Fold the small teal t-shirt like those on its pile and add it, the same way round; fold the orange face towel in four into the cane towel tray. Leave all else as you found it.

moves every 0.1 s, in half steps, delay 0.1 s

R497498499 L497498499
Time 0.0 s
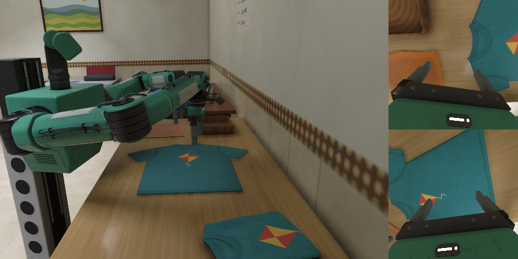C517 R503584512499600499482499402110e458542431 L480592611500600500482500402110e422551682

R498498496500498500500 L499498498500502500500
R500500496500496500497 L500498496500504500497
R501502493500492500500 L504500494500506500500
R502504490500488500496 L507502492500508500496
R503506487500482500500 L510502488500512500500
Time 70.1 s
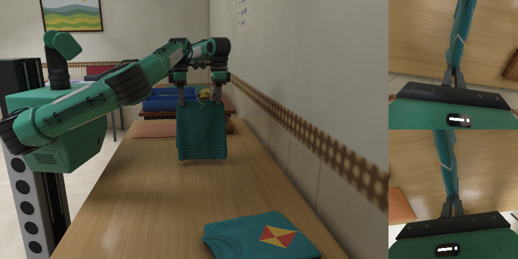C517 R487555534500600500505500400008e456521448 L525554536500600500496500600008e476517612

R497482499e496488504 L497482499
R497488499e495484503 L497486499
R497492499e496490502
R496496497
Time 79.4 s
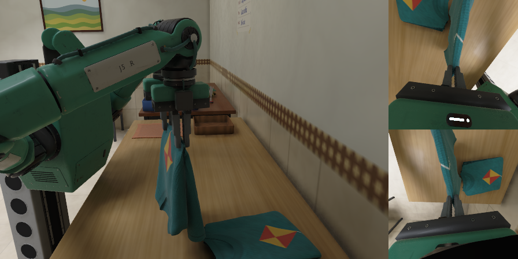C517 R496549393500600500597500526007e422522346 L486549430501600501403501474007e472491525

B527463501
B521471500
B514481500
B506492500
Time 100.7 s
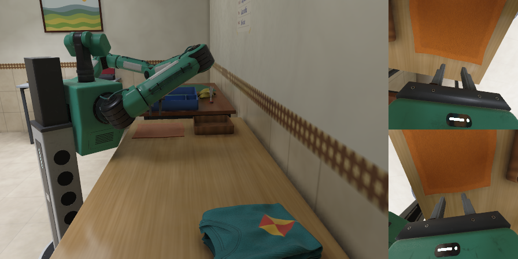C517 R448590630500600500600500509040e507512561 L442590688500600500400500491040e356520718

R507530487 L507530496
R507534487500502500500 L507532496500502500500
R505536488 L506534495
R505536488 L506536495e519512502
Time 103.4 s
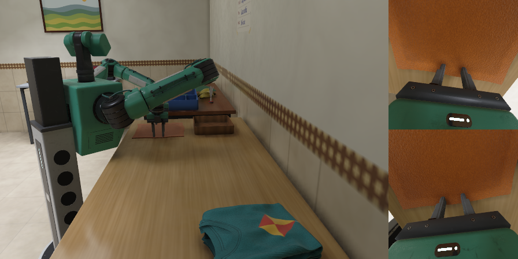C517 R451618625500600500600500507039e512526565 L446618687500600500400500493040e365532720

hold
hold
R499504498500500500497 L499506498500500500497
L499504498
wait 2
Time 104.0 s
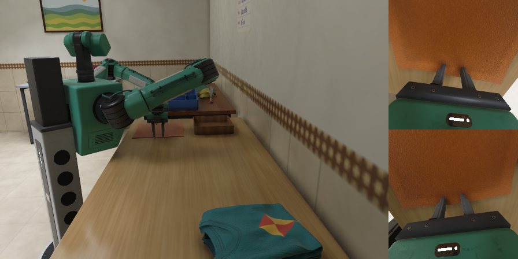C517 R451618625500600500600500507036e512526566 L446618687500600500400500493037e365532720

R501504497500500500497 L499504498500500500496
hold
R499504498500500500496 L499504498500500500496
hold
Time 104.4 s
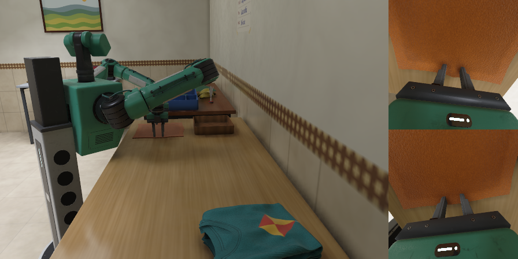C517 R451618625500600501600500507030e512526565 L446618687500600500400500493030e365532720

R499504498500500500496 L497506499500500500496
hold
R499506498500500500496 L497504499501500502496
hold
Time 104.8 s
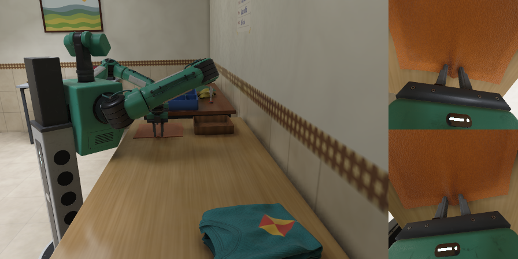C517 R451618625500600501600500507023e512526566 L446618687500600500400500493023e365532720

R501504497498500501495 L499504498500500500496
hold
R499506498500500500496 L499506498500500500496
hold
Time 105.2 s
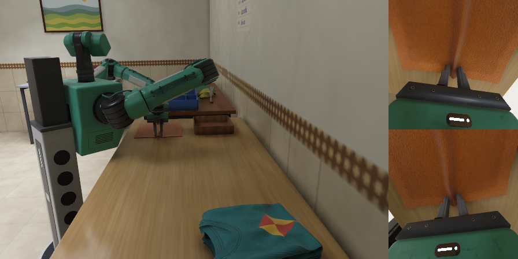C517 R451618625500600500600500507016e512526565 L446618687500600500400500493016e365532720

R501504497500500500496 L499504498500500500496
hold
R501506497499500498494 L499506498500500500494
R501506497499500498494 L499506498500500500494
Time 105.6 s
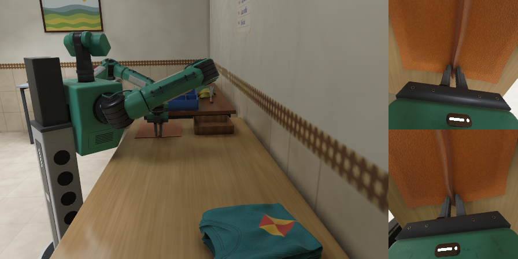C517 R451618625499600500600500507006e512526565 L446618687501600500400501493006e365532720

L497504499
R499504498
hold
R501506497500500500490 L499506498501500502490
hold
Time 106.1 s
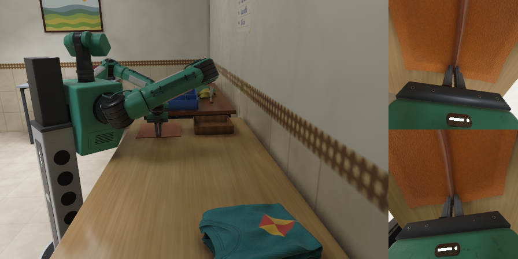C517 R451618625500600500600500507004e512526566 L446618687501600500400501493005e365532720

R501504497 L499504498
hold
hold
R499506498
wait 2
R501502497 L497502499
R501498497 L497498499
R499492498 L497492499
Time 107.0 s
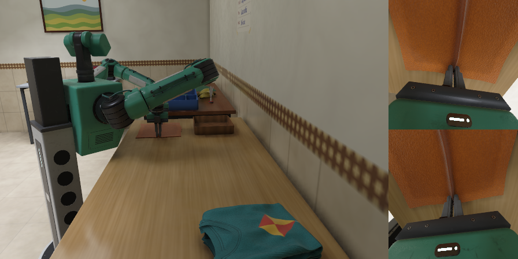C517 R451618625500600500600500507004e512526565 L446618687500600501400500493005e365532720

R496484497 L497484499
R496476497 L495476498
R496472497 L495470498
R495470498 L493468499498500501500
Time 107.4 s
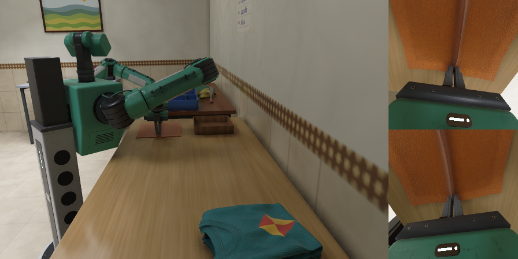C517 R450615625500600500600500507004e512525565 L446615687500600500400500493005e364531720

R493468499 L493468499
R493466499 L491466500
R492466497 L490466498e489482496
R490468498 L488466499
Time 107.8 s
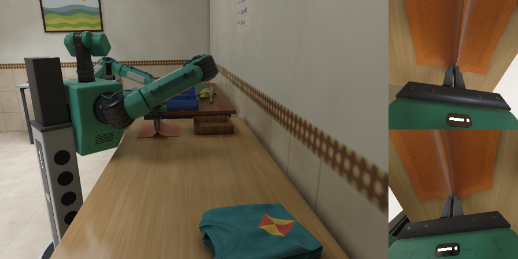C517 R449609625500600500600500507004e511521563 L444608687500600499400500493005e361529720

R487468497 L488468499
R486468498e489480501 L486468498
R485468496 L486468498
R483468497 L484468499
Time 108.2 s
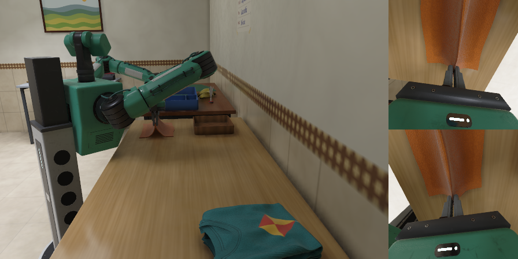C517 R447602625500600500600500507004e510517563 L442602687500600499400500493005e357526720

R483470497 L481468498
R480470497 L481468498
R480470497 L479470499
R478470496 L479470497
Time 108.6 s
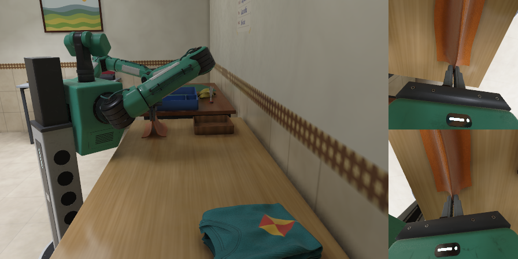C517 R443595625500600500600500507004e507514563 L438595687500600499400500493005e353524720

R478470496 L477470498e478486496
R475470495 L476470497
R475472495 L476470497
R475476495 L477474498
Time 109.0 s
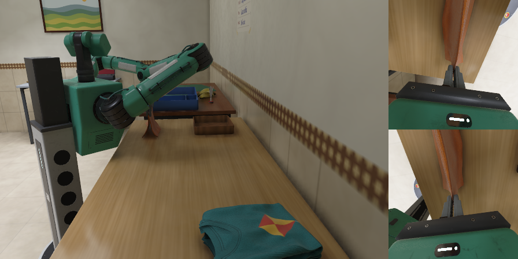C517 R439589625500600500600500507004e505510564 L433589687500600499400500493005e347521719

R478478496498500501500e486484507 L477478498
R480480497 L481480498
R483484497 L484484499
R487490497 L488488499
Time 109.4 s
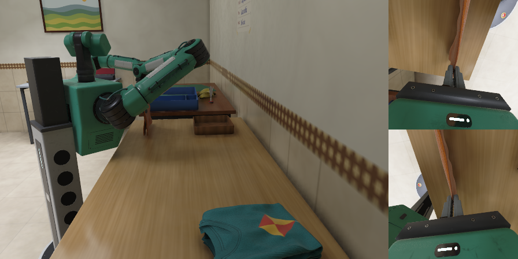C517 R434584625500600500600500507004e502506565 L429584687500600499400500493005e342520719

R494494496 L492492497
R497496495
hold
hold
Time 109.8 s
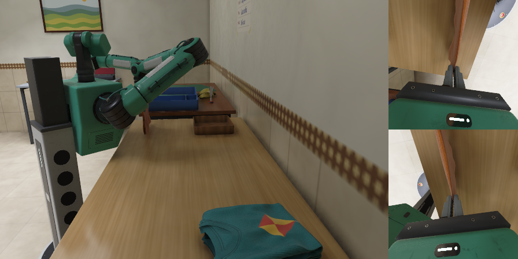C517 R432583624500600500600500507004e501505566 L427583687500600499400500493005e340520719

R499498498
hold
hold
hold
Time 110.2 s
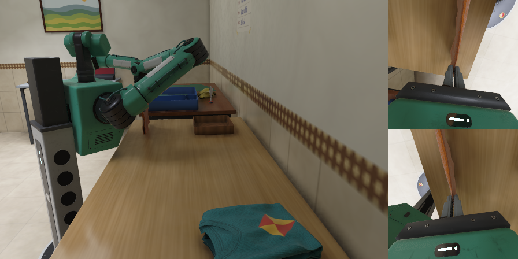C517 R432583625500600500600500507004e501505566 L427583687500600499400500493005e340520719

hold
hold
hold
hold
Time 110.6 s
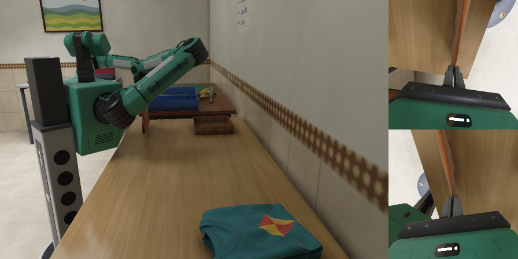C517 R432583625500600500600500507004e501505566 L427583687500600499400500493005e340520719

hold
hold
hold
hold
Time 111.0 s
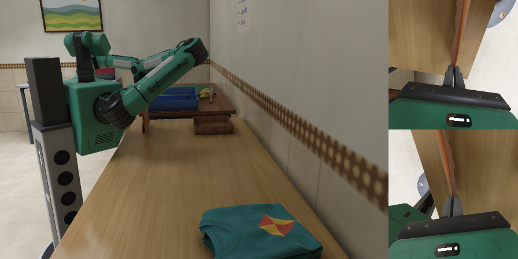C517 R432583625500600500600500507004e501505566 L427583687500600499400500493005e340520719

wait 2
R503502496 L502500499
R505504497 L505502497
R508508498 L510506497501498502500
R513510498501500502500 L513508498
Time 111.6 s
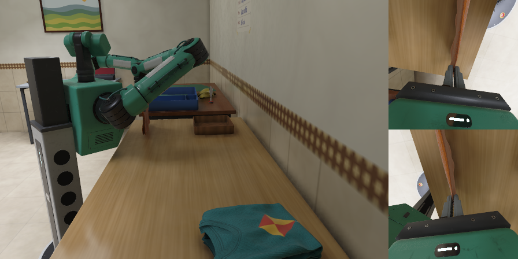C517 R432583625500600500600500507004e501506566 L427583687500600499400500493005e341520719

R517514498500500504500 L515512499502500504500
R519516497500500504500 L520516499502500504500
R521518498500500504500 L524518499502500504500
R524518499500500504500 L526518498500500504500e540496495
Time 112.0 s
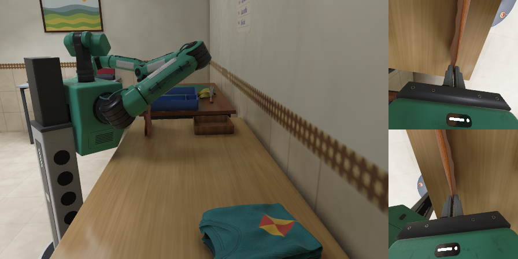C517 R436586625497600500600503507004e504509564 L431586687497600500400497492005e346521719

R527518500500500504500 L527518500501500506500
R529518499501500506500 L527518500501500506500
R527518500499500507500 L527518500501500506500
R527516500499500507500 L527516500501498506500
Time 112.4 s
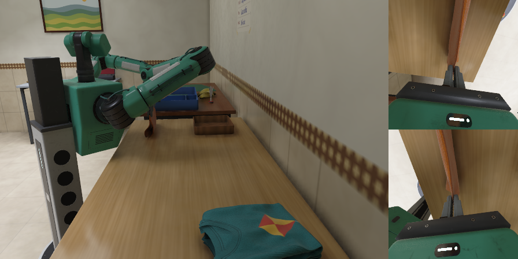C517 R441591625493600500600507507004e509515561 L437590687493600500401493493005e354520718

R526518498498500505500 L525516501501498506500
R526518498501500506500e515522481 L525518501499500507500
R527518500501500506500 L525518501499500507500
R525518501501500506500 L524520499501500506500
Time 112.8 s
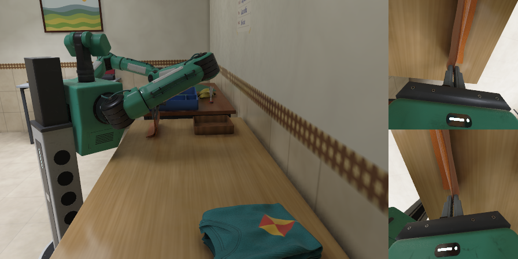C517 R447595626489599499599512507004e513520557 L443594688488599499401488492005e363522717

R524522499499500507500 L525520501500500504500
R524522499499500507500 L525520501499500507500
R525520501499500507500 L522520500499500507500
R524520499498500505500 L522522500501500506500
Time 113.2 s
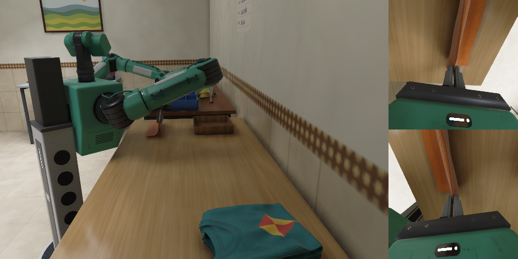C517 R453600626483599499598517507004e516526553 L448599688483599499402483492005e371524716

R524522499500500504500 L523522502501500506500e539510489
R522522500501500506500 L523520502501500506500e541510488
R522522500499500507500 L522520500501500506500e541514488
R524520499499500507500 L522522500501500506500e539518489
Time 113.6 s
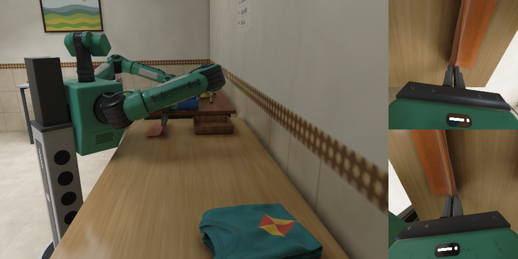C517 R458605626479598498598521507004e518531550 L454604689479598499403479492005e379526714

R525520501499500507500 L525522501499500507500e540516486
R525520501501500506500 L525520501499500507500e540520486
R525520501501500506500 L525518501501500506500e538522487
R524518499499500507500 L523518502501500506500e538520486
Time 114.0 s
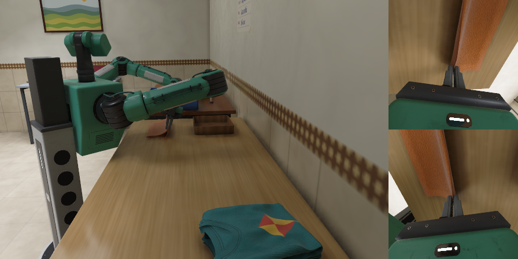C517 R464609627474597498596526507004e520536547 L459609689474596498404474492005e387530711

R522516500499500507500 L521516501501500506500
R521516501499500507500 L521514501499500507500
R518512500 L518512500
R513508500500500504500 L513508500500500504500
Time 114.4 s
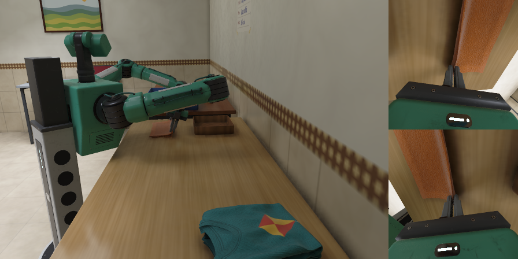C517 R469613627469595498595531507004e522541544 L464613689469595498405469492005e394533708

R506504499 L507504501
R504502500499500503500 L504502500501502502500
R502500499 L501502502501500502500
hold
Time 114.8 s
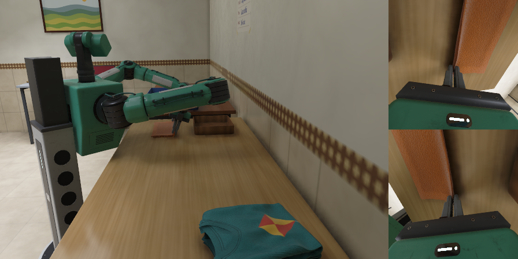C517 R471615627467594498594534507004e522543543 L467614690467594498406467493005e397535707

hold
hold
R499498498500500500517 L497498499500500500517
hold
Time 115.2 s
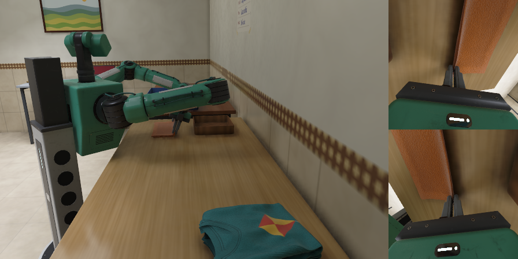C517 R472615627466594497594534507004e522543543 L467615690466594498406466492005e398535707

hold
hold
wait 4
R496500502 L496498502
hold
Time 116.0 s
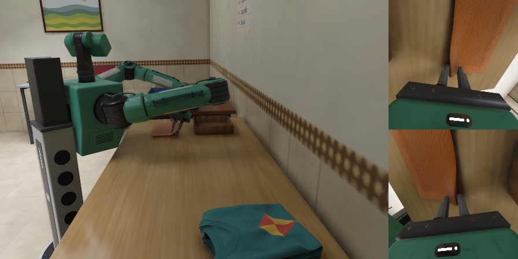C517 R472615627466594497594534507021e522543543 L467615690466594498406466492022e398535707

hold
R497498499
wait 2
R497496499 L499496498
R499492498 L500492500
R499488498e498490501 L502488499
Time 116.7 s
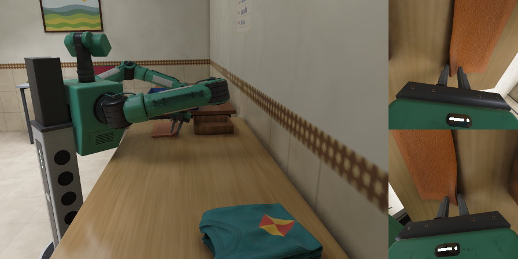C517 R471615627466594497594534507021e522544543 L467615690466594498406466492022e397535707

R500484500501500497503 L502484499499500498503
R502482499 L502482499
R502478499501500497503 L500480500501500497500
R502478499 L502478499501500497500
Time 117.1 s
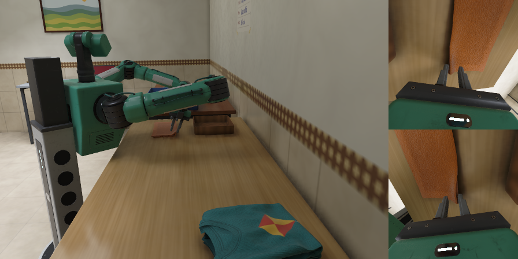C517 R472612627467594498594533507024e522541543 L467612690467594498406467492025e397534707

R500478500501500497500 L499476498500500496500e499488498
R500480500500500496500 L497478499500500496500e493484499
R500482500499496494503 L492482497500496496504
R505484502501490493500 L486486494499490494500
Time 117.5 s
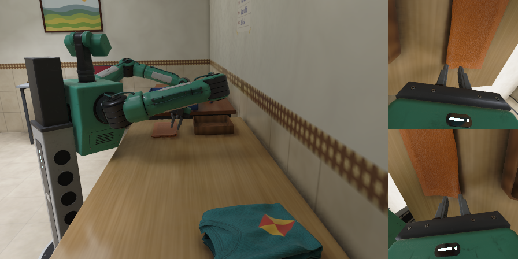C517 R472608627469595498595531507025e521538542 L468607690470595498405469492025e396531707

R511486508504484494500 L478486491499484494504
R513486512504478494500 L469486487500478491500
R513488513503474492503 L462488483500472491500
R516490519504468491500 L459488480500466491500
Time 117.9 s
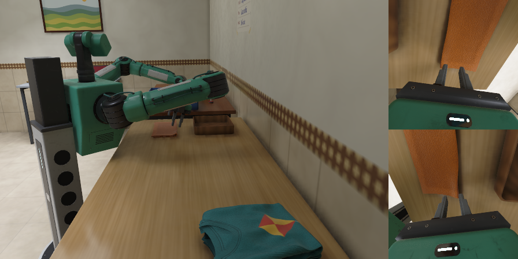C517 R475605629474596496595526518028e521537544 L463605688475597495405474482029e389529710

R518490522504466491500e496494527 L457490477500464491503e450484516
R516490523505464493500e494494528 L458492474500462491500e449482515
R513492525507462492503 L459492472500462491500e453484513
R509494527508462494500 L464492469500462491500e458486510
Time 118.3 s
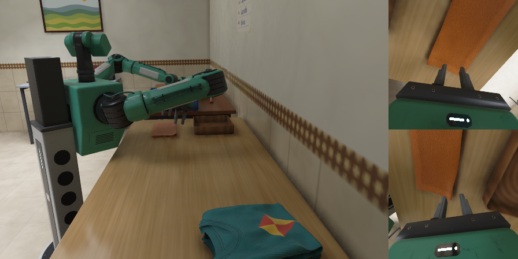C517 R478603633481598494589520542031e520536549 L455603684484598490412481457032e377525714

R506494526506464495500 L469494469501464493503
R506496526506468495500 L471496470502466495500
R501498524507470496503 L477498471502470495500
R498500523505472497500 L480498474502472495500
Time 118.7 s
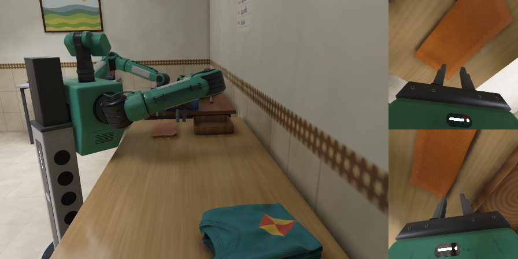C517 R480602639486599494575514565034e519536555 L448602677493599487426486435035e369521715

R496500522505472497500 L482498473502472495503
R496498522505472497500 L485498474502472495500e490482494
R493498521505472497503 L486498473503472496500
R491498522505474497500 L488500472504472496500
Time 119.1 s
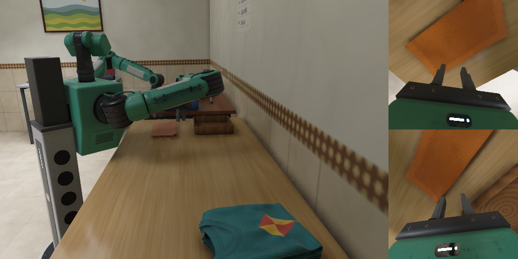C517 R480602645489599495559510580037e518538560 L444602672500599488441490420038e365518715

R491500522506474499500e493500521 L489500474504472496503
R488500522506472499500e493502521 L492500475503472496500
R485498519506472499503 L495498476503472496500
R482500518504472500500 L495498478503472496500
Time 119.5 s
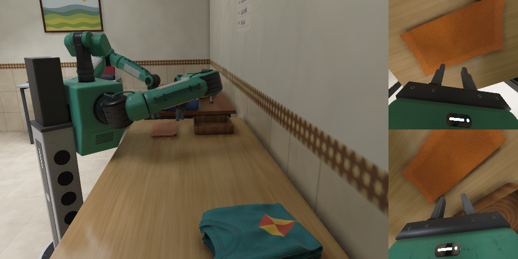C517 R478603650491600497542506591040e516538564 L442602667505600491458494409041e364514713

R482500518504472500500 L495500478504472498503
R482500518504474500500 L498502479504472498500e518476482
R481500516504474500503 L498502479504474498500
R480500514504474500500 L499500480504474498500
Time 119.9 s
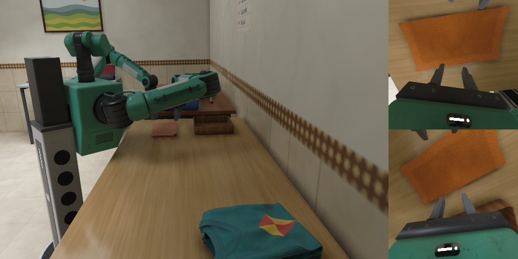C517 R474603654491600498523504597043e515540569 L442603662508600495479497402044e366509710

R479502513504474500500 L501500484504476498503
R480502510503478501500 L502502486502478499500
R484502508503482501500 L501502488502480499500
R488500506503484501500e495500512 L502500490502484499500
